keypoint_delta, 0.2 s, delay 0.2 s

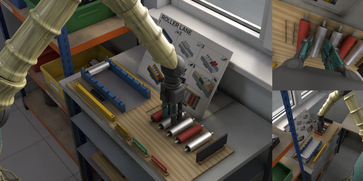R 87 1071 1165, 0 100 0, 61 0 -80, 36. Camera 1128, -3 63 78, 100 5 0

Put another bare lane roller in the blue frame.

R499517501501499500501499500
